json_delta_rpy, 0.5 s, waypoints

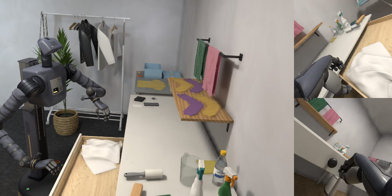R 377 -392 20, 78 8 -62, 62 6 78, 0, tips 14 43 124, 22 52 125, 4 50 125, -13 51 122, -28 53 109. L 470 34 225, 13 -4 -99, -95 29 -14, 60, tips 15 -9 125, 21 -84 126, 4 -84 125, -12 -85 121, -27 -87 109. Base. Camera 1241 -1497 1042, -25 90 -35, 95 29 6

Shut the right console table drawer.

{"right": {"position": {"x": 22.9, "y": 7.2, "z": 1.2}, "rotation": {"roll": 0.0, "pitch": -0.1, "yaw": 0.0}, "thumb": {"thumb_x": 0.5, "thumb_y": 2.1, "thumb_z": -1.6}, "index": {"index_x": -0.4, "index_y": -2.3, "index_z": -0.8}, "middle": {"middle_x": 0.1, "middle_y": -0.9, "middle_z": -0.4}, "ring": {"ring_x": 0.0, "ring_y": -0.4, "ring_z": 0.0}, "little": {"little_x": -0.1, "little_y": -0.5, "little_z": 0.0}}, "left": {"position": {"x": 0.0, "y": 0.0, "z": 0.1}, "thumb": {"thumb_x": 0.2, "thumb_y": 0.0, "thumb_z": -0.4}, "index": {"index_x": 0.0, "index_y": -0.2, "index_z": 0.0}, "middle": {"middle_x": 0.0, "middle_y": -0.2, "middle_z": 0.0}, "ring": {"ring_x": -0.7, "ring_y": 0.3, "ring_z": -0.3}}}
